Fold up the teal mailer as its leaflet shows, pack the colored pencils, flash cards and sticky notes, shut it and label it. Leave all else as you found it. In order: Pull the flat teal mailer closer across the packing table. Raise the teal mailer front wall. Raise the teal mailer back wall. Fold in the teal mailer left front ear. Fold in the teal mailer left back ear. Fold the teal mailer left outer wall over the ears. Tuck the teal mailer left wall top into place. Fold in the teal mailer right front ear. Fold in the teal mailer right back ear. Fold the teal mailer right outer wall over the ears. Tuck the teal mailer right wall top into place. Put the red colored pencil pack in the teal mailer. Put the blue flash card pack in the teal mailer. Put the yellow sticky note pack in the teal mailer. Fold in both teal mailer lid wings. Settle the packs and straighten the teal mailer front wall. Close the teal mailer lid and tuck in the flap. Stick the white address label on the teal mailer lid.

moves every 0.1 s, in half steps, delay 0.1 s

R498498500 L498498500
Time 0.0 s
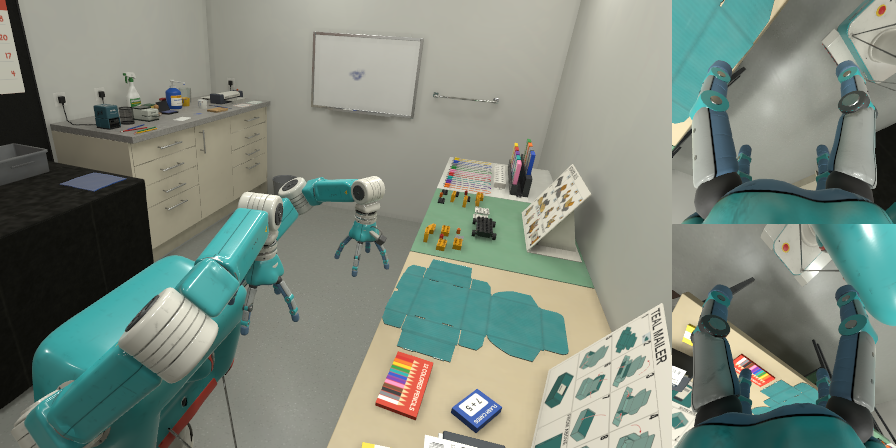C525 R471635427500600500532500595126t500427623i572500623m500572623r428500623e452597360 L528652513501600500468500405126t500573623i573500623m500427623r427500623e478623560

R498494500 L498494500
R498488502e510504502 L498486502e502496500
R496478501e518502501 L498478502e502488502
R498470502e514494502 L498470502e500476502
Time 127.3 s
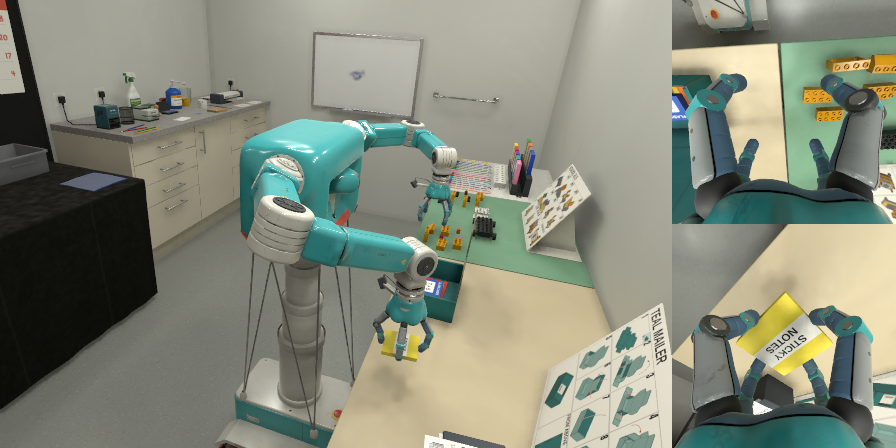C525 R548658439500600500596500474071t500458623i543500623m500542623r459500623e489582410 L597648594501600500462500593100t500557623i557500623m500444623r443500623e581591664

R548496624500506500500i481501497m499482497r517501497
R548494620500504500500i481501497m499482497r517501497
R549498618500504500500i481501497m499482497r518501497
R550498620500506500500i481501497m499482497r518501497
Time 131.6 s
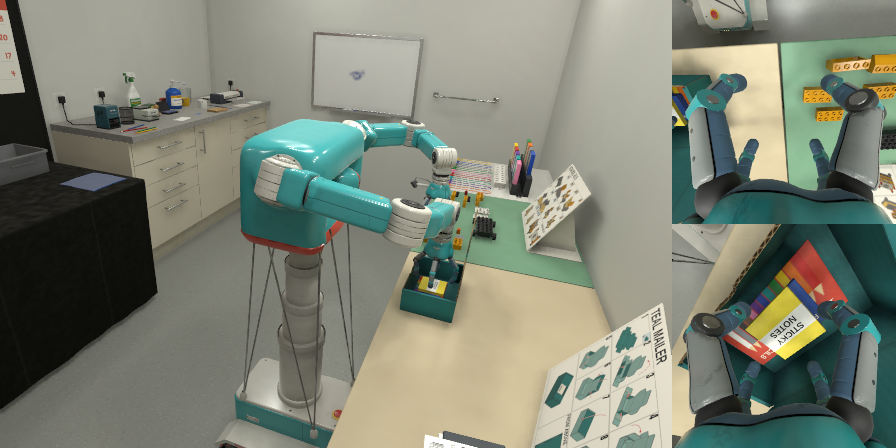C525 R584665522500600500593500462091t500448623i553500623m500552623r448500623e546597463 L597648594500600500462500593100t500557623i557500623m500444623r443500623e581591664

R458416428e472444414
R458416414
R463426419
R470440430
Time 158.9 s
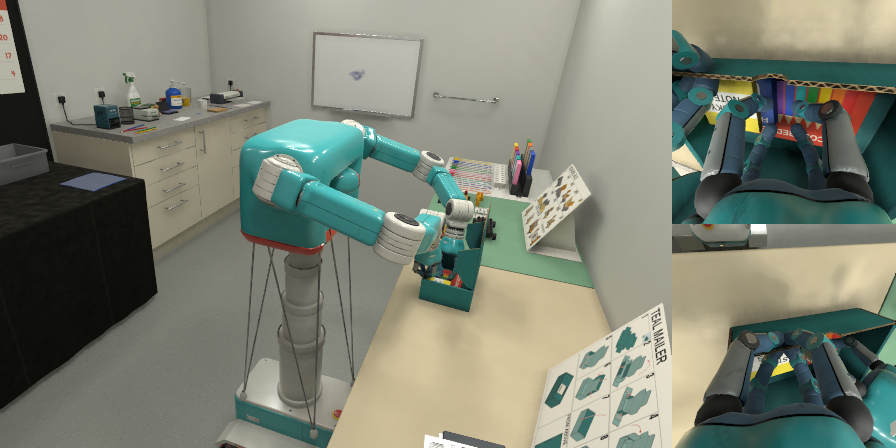C525 R581671531513594531591476533003t500491622i509500623m500507623r493500622e541604453 L600676540489596476463518591027t500520623i525500624m500479623r479500623e592612624

L519504509i493500499m500501500
L517502509i496500499m500501500
L515498507i500500499
L513500506i501500500
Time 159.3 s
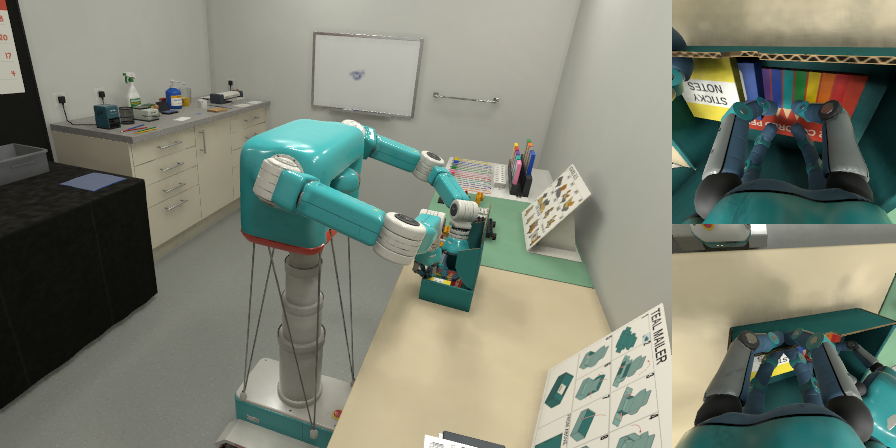C525 R581671531513594531591476533003t500491622i509500623m500507623r493500622e541604453 L604678542489597476462518591027t500520623i518500623m500480623r479500623e592612624

Rt500508496i485501491m500483489r515501491 L510502504i502500500
L504502503
L500500500
hold
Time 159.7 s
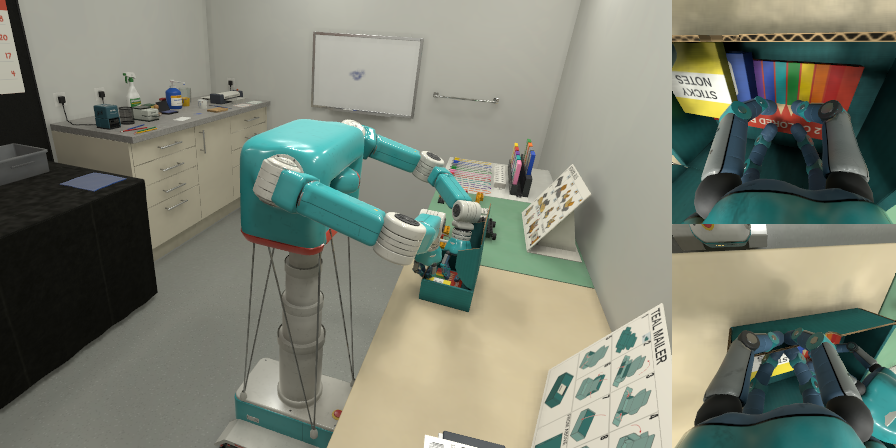C525 R581671531513594531591476533003t500491622i509500623m500507623r493500622e541604453 L606679542489597476462518591027t500520623i520500623m500480623r479500623e592613624

hold
L498496500
L494486499
L486476498
L481478495
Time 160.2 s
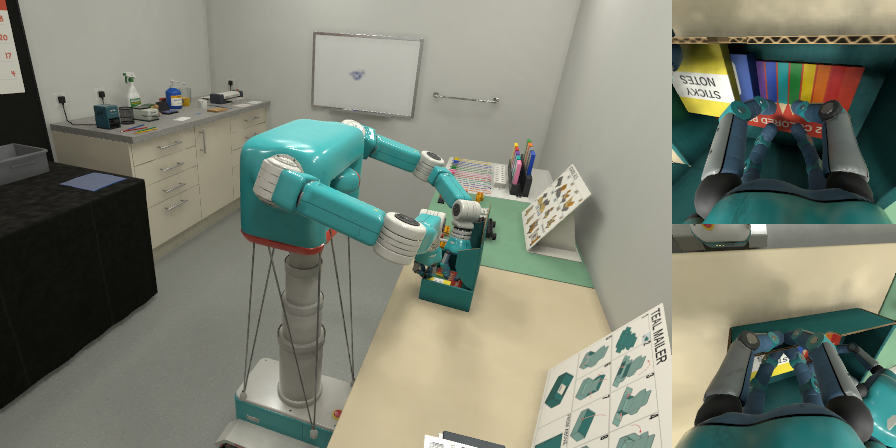C525 R581671531513594531591476533003t500491622i509500623m500507623r493500622e541604453 L604676542490597476462518591027t500520623i520500623m500480623r479500623e592612624

L475484492
L467488490
L463492490
L469498491
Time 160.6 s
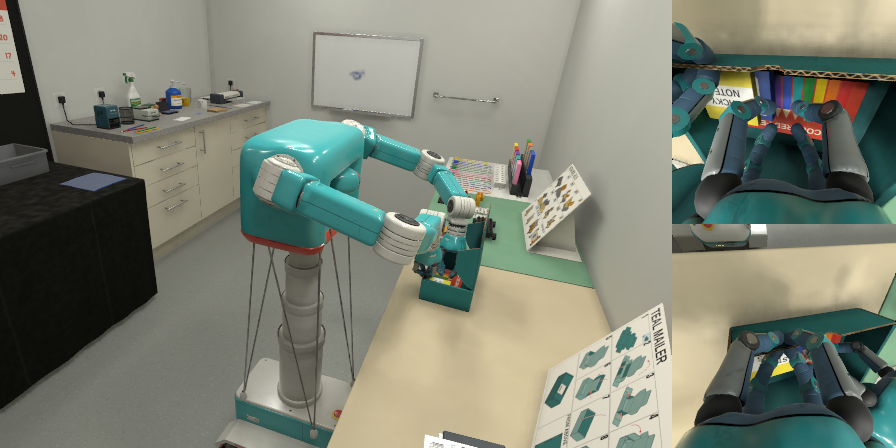C525 R581671531513594531591476533003t500491622i509500623m500507623r493500622e541604453 L598674540490597476462518591027t500520623i520500623m500480623r479500623e593611624

L481502495
L490504498
L496506499
L498508500
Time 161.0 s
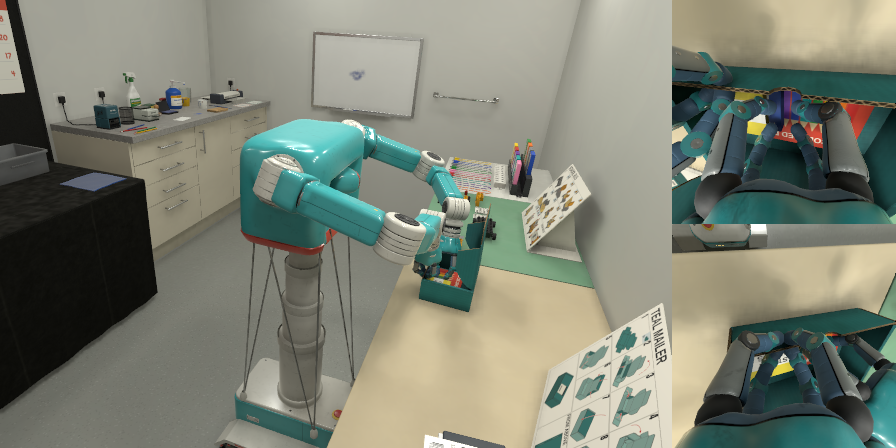C525 R581671531513594531591476533003t500491622i509500623m500507623r493500622e541604453 L595676539490597476462518591027t500520623i520500623m500480623r479500623e592613623

L498508502
L498504502
L498504502
hold
Lm500499500
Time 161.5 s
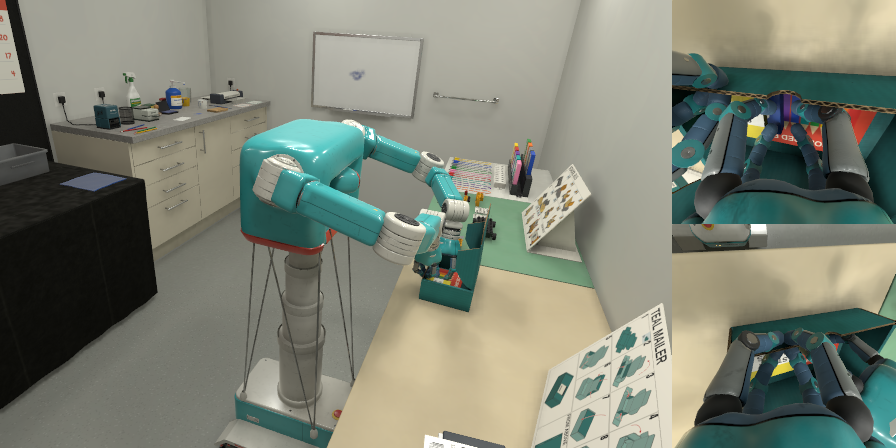C525 R581671531513594531591476533003t500491622i509500623m500507623r493500622e541604453 L595677539490597476463519591026t500520623i520500623m500480623r479500623e592613623

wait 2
L498506502i500500501
L500510502
Lm500499501
L504510503
L510510500
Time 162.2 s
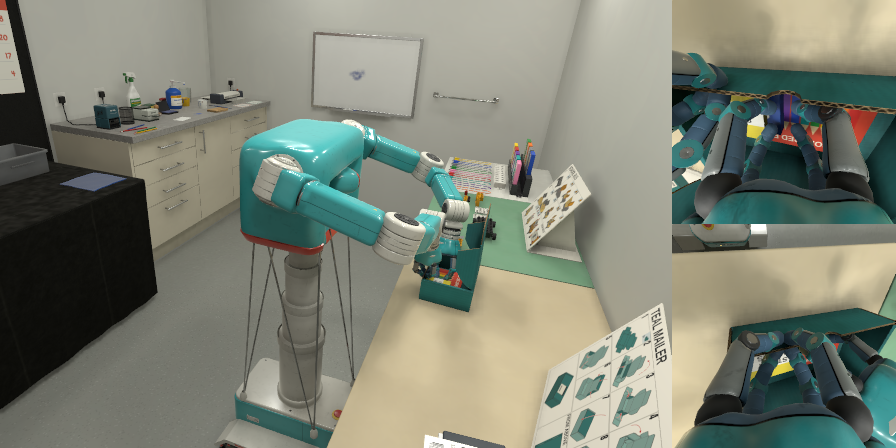C525 R581671531513594531591476533003t500491622i509500623m500507623r493500622e541604453 L596677539489596476463519591026t500520623i520500623m500480623r479500623e592613623

L516510499
L516510499
L516510499i499500501m500497502
hold
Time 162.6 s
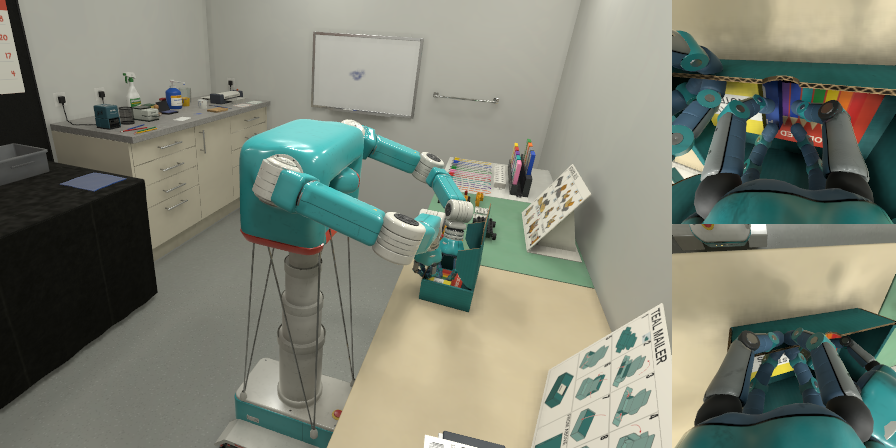C525 R581671531513594531591476533003t500491622i509500623m500507623r493500622e541604453 L598677538489596476463519591026t500520623i523500623m500481623r479500623e592613622

Li497500501
Li496500500
L501512504i496500500m500497501
Li495500500
Li495500499
Rt500509495i485501491r515501491 L501510504
Ri485501491r515501491 L501502504i494500499
Ri485501491r515501491 L501494504
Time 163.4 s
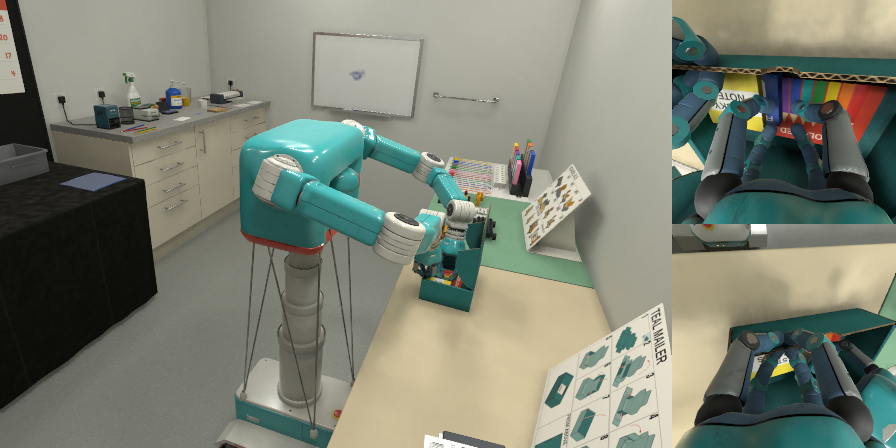C525 R581671531513594531591476533003t500491622i509500623m500507623r493500622e541604453 L599676538489596476463519591027t500520623i522500624m500479623r479500623e592613622

Ri485501491r515501491 L503484505503500496500i494500499
Ri485501491r515501491 L503478507507500495500i498500499m500501500
Ri485501491r515501491 L508478514520500491500i502500500m500502499
Ri485501491r515501491 L514482523533500485500i503500500
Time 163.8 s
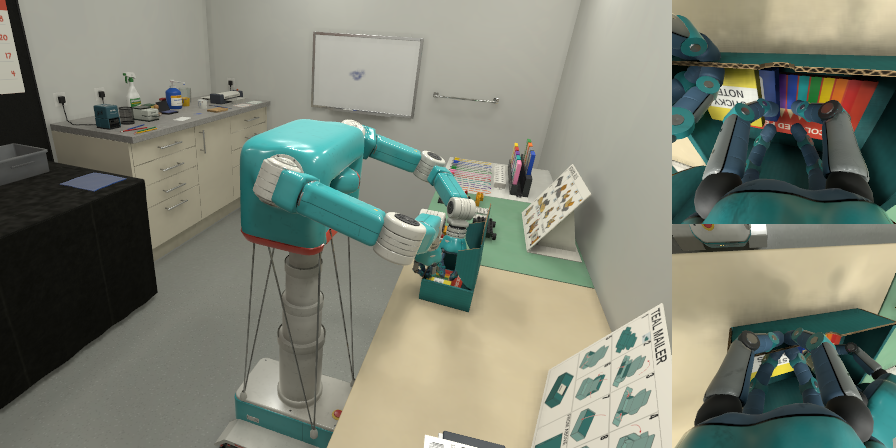C525 R581671531513594531591476533003t500491622i509500623m500507623r493500622e541604453 L600674540491598480463515592029t500520623i517500623m500478624r479500623e593610620

Ri485501491r515501491 L519486530544500481500
Ri485501491r515501491 L520490534550500480500i502500500
Ri485501491r515501491 L517490529544500481500e504470444
Ri485501491r515501491 L512492522535500484500
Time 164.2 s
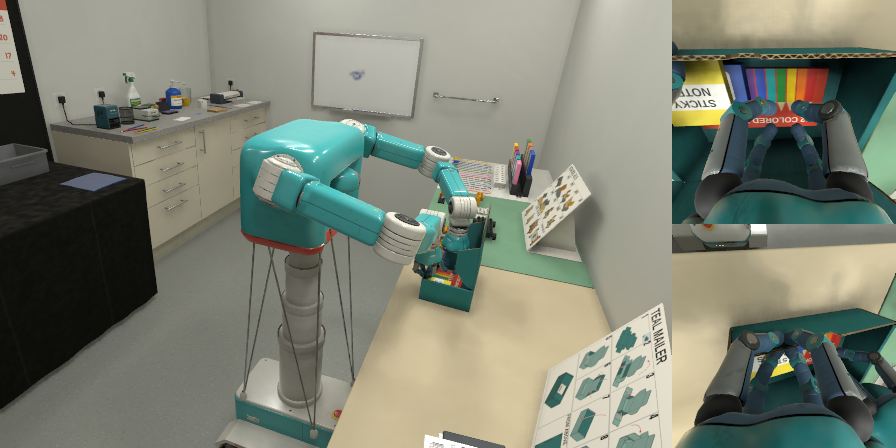C525 R581671531513594531591476533003t500491622i509500623m500507623r493500622e541604453 L605672547505599513463490592027t500520623i520500623m500480623r479500623e595603609

Ri485501491r515501491 L506494513520500491500
Ri485501491r515501491 L501498504
Ri485501491r515501491
Ri485501491r515501491
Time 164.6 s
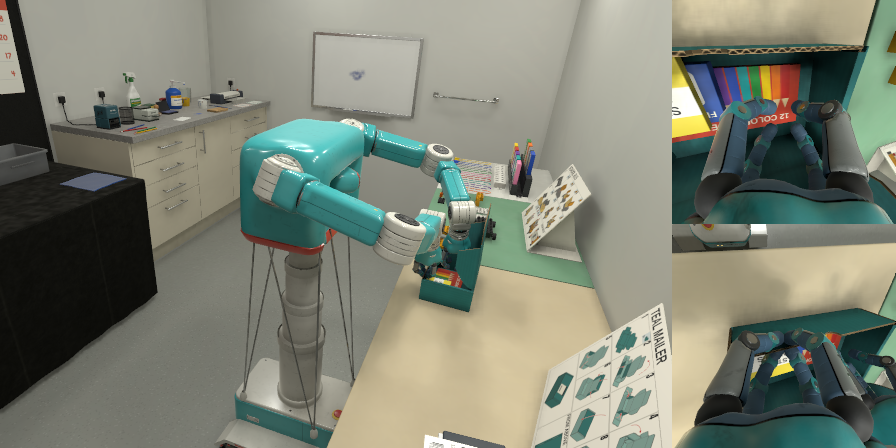C525 R581671531513594531591476533003t500491622i509500623m500507623r493500622e541604453 L607671549511596525462480591027t500520623i520500623m500480623r479500623e595602606

Ri485501491r515501491 Li503500499m500497499
Ri485501491r515501491 Li506500501m500494501
Ri485502491r515502491 Li507500502m500493502
Ri485502491r515502491 Li507500502m500493502
Ri485502491r515502491 Li507500502m500493502
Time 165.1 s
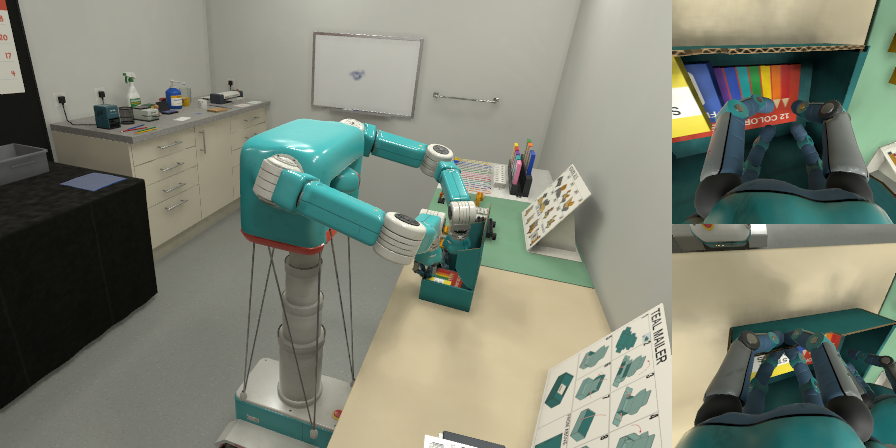C525 R581671531513594531591476533003t500491622i509500623m500507623r493500622e541604453 L607671549511596525463481591032t500520623i526500624m500474624r479500623e595602606

Ri485502491r515502491 Li507500501m500493501
Ri485502491r515502491 Li507500501m500493501
Ri485502491r515502491 Li507500501m500493501
Ri485502491r515502491 Li507500501m500493501
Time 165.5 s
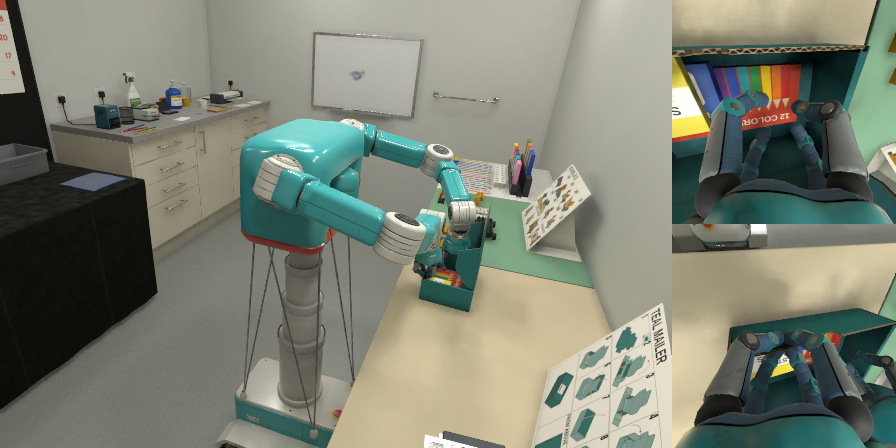C525 R581671531513594531591476533003t500491622i509500623m500507623r493500622e541604453 L607671549511596525463481591039t500520623i532500625m500468625r479500623e595602606

Ri485502491r515502491 Li507500501m500493501
Ri485502491r515502491 Li507500501m500493501
Ri485502491r515502491 Li507500500m500493500
Ri485502491r515502491 Li507500500m500493500
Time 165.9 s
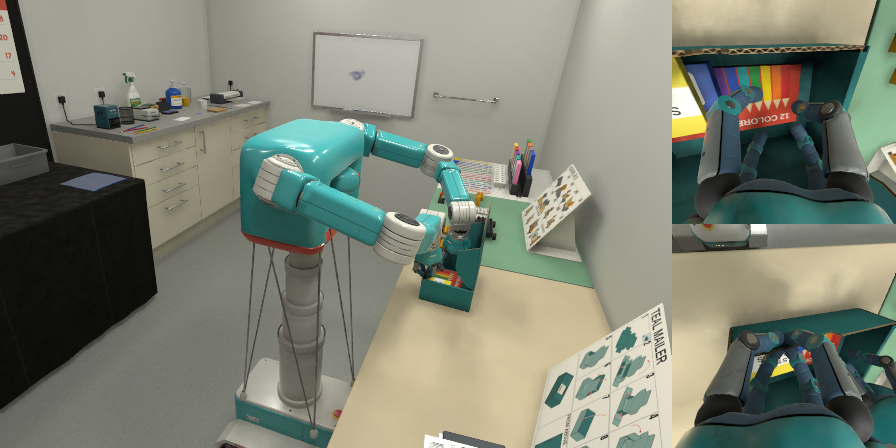C525 R581671531513594531591476533003t500491622i509500623m500507623r493500622e541604453 L607671549511596525463481591048t500520623i541500627m500459627r479500623e595602606

Ri485502491r515502491 Li507500500m500493500
Ri485502491r515502491 L496498499i507500500m500493500
Ri485502491r515502491 L496502499500500498500i507500500m500493500
Ri485502491r515502491 L494504499i507500499m500493499
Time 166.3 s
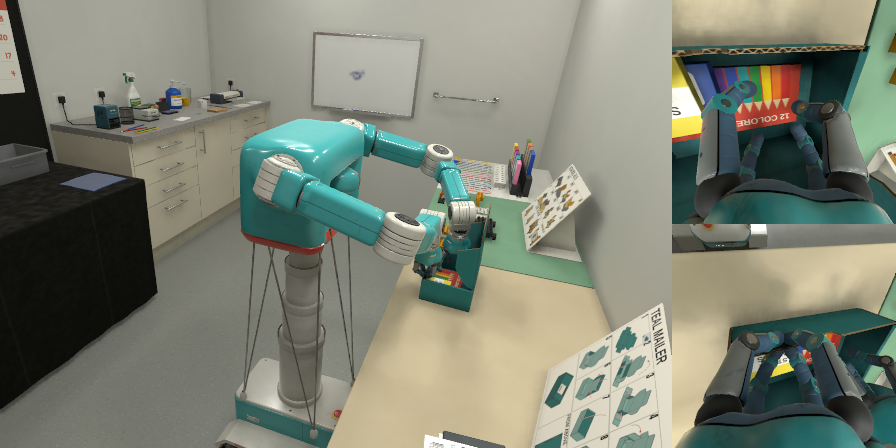C525 R581671531513594531591476533003t500491622i509500623m500507623r493500622e541604453 L606672549511596525462481591056t500520623i549500627m500451627r479500623e594602606

Ri485502491r515502491 L494504501i507500499m500493499
Ri485502491r515502491 L494504501i507500499m500493499
Ri485502491r515502491 L496502499i507500499m500493499
Ri485502491r515502491 L498500500i507500499m500493499
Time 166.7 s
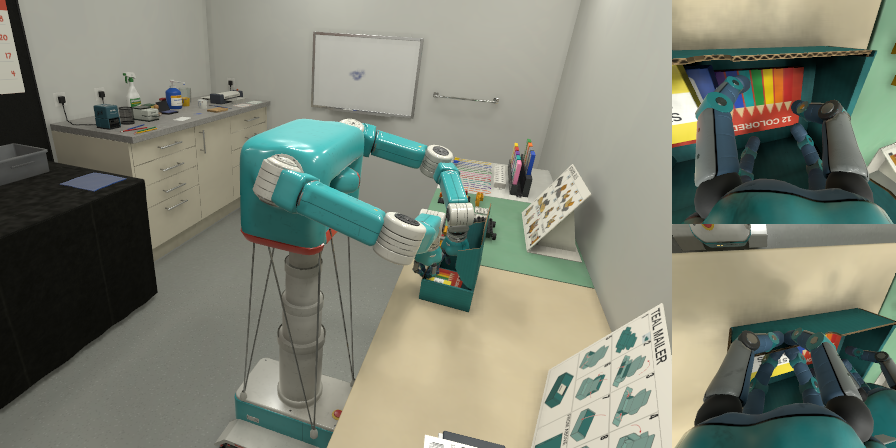C525 R581671531513594531591476533003t500491622i509500623m500507623r493500622e541604453 L605673549511596525462481591064t500520623i557500626m500443626r479500623e594603606

Ri485502491r515502491 Li506500499m500493498
Ri485502491r515502491 L498498502m500493498
Ri485502491r515502491 Li504500499m500493498
Ri485502491r515502491 Lm500493498
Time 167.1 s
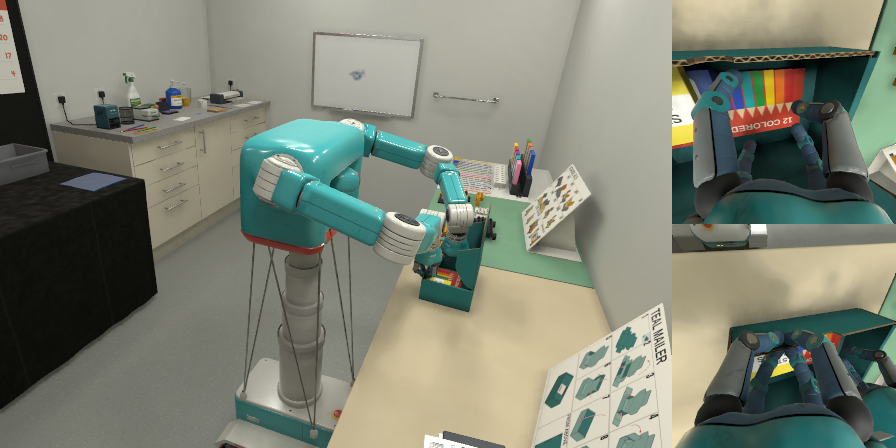C525 R581671531513594531591476533003t500491622i509500623m500507623r493500622e541604453 L605673549511596525462481591071t500520623i563500625m500435624r479500623e594603606

Ri485502491r515502491 Li503500500m500493498
Ri485502491r515502491 L498500500i502500500m500494498
Ri485502491r515502491 Li502500500m500495498
Ri485502491r515502491 L498502502i502500500m500496499
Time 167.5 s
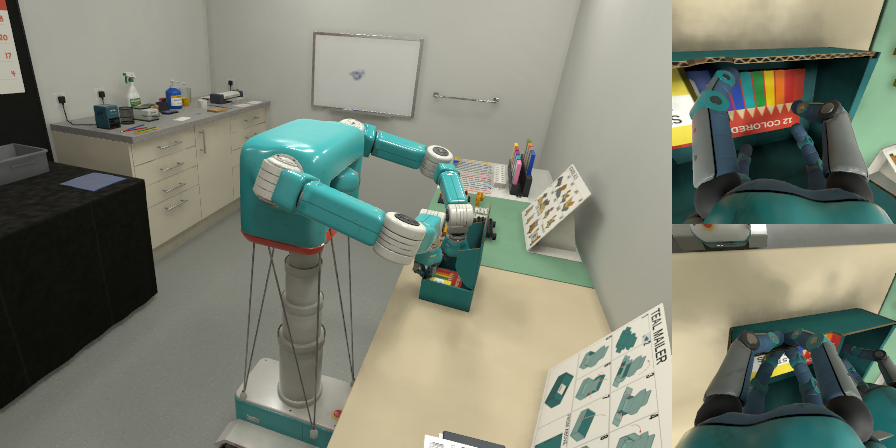C525 R581671531513594531591476533003t500491622i509500623m500507623r493500622e541604453 L605674549511596525462481591079t500520623i566500624m500428622r479500623e594603606

Ri485502491r515502491 L498502502i502500500m500497499
Ri485502491r515502491 Li503500499m500498499
Ri485502491r515502491 L498500500i503500499m500497499
Ri485502491r515502491 Li503500499m500498499
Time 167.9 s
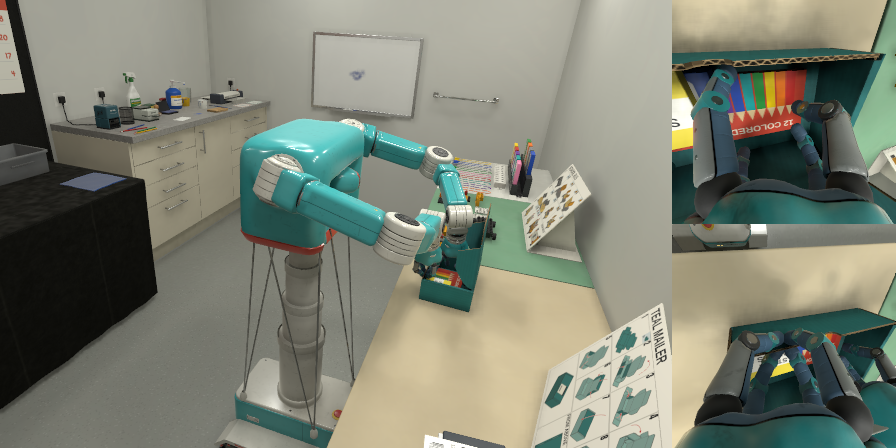C525 R581671531513594531591476533003t500491622i509500623m500507623r493500622e541604453 L605675549511596525462481591082t500520623i569500624m500425621r479500623e594604606

Ri485502491r515502491
Ri485502491m500484490r515502491 Lm500498500
Ri485502491r515502491 Li502500500m500499500
Ri485502491r515502491 Lm500499500
Ri485502491r515502491 L498498500m500498499
Ri485502491r515502491 L498502502
Ri485502491r515502491 L496506501
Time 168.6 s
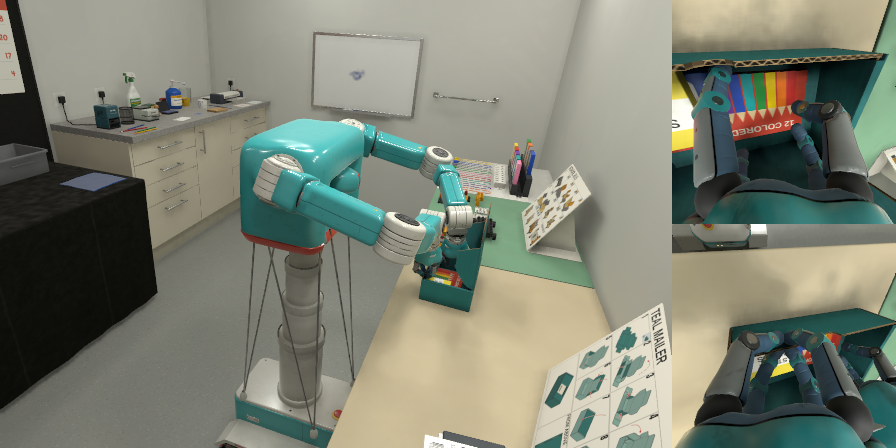C525 R581671531513594531591476533003t500491622i509500623m500507623r493500622e541604453 L605675549511596525462481591086t500520623i573500623m500420620r479500623e594604606

Ri485502491r515502491 L496508501
Ri485502491r515502491 L498510500
Ri485502491r515502491 L498508500
Ri485502491r515502491 L498506502
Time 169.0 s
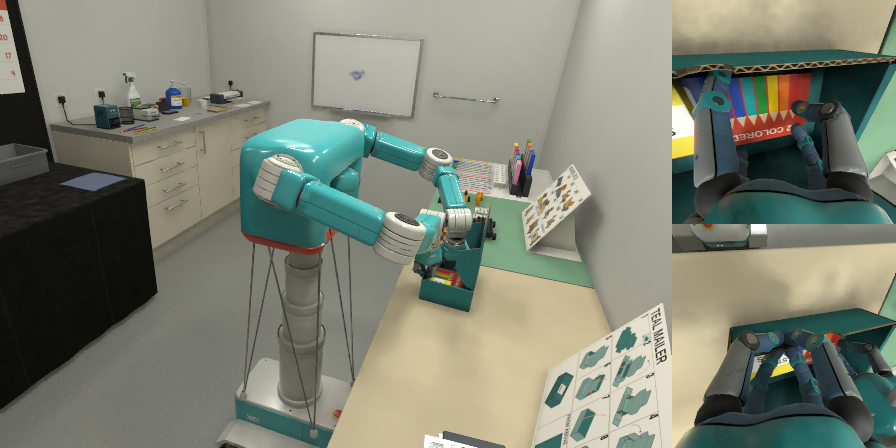C525 R581671531513594531591476533003t500491622i509500623m500507623r493500622e541604453 L605678549511596525462481591087t500520623i573500623m500420619r479500623e594605605

Ri485502491r515502491 L498506502
Ri485502491r515502491 L498504502
Ri485502491r515502491
Ri485502491r515502491 L500498500
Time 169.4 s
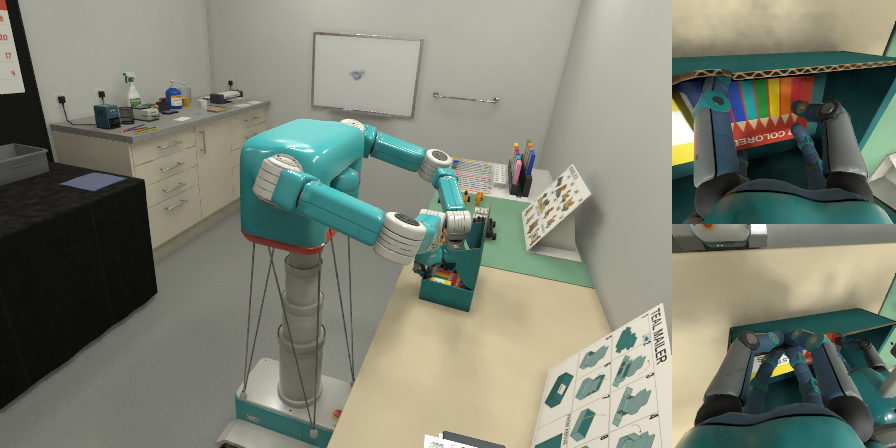C525 R581671531513594531591476533003t500491622i509500623m500507623r493500622e541604453 L605679549511596525462481591087t500520623i573500623m500420619r479500623e593606605

Ri485502491r515502491
Ri485502491r515502491
Ri485502491r515502491 Li501500499m500505503
Ri485502491r515502491 Li500500499m500505502
Ri485502491r515502491 Li501500499m500504502
